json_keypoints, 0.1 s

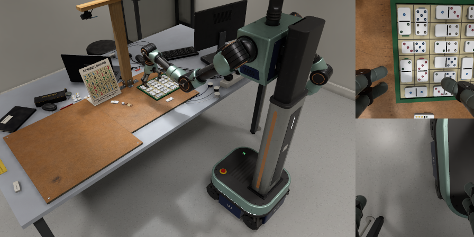R 3 -309 447, 0 0 -100, 9 100 0, 126, tips 0 -75 146, 12 74 147, -12 74 147. L 634 287 836, 10 -7 -99, -7 -100 7, 69, tips 0 43 142, 12 -43 144, -12 -43 144. Base. Camera -588 1181 1793, 57 -51 -64, -69 -73 -3
{"right": {"points": [2.5, -309.7, 566.9, -3.8, -382.2, 446.7, 8.9, -236.6, 447.1], "thumb": [0.0, -74.9, 145.6], "index": [11.5, 73.6, 146.7], "middle": [-11.5, 73.6, 146.7]}, "left": {"points": [622.3, 295.9, 955.4, 631.5, 242.8, 839.3, 637.4, 331.7, 833.5], "thumb": [0.0, 43.2, 141.5], "index": [11.5, -43.3, 143.6], "middle": [-11.5, -43.3, 143.8]}, "base": [0.0, 0.0, 0.000]}

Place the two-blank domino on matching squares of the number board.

{"right": {"points": [2.6, -309.8, 566.8, -3.8, -382.3, 446.7, 8.9, -236.8, 447.0]}, "left": {"points": [604.1, 274.0, 979.3, 622.2, 195.2, 866.2, 647.3, 333.1, 861.2], "thumb": [0.0, 72.2, 145.5], "index": [11.5, -71.3, 146.6], "middle": [-11.5, -71.3, 146.8]}}
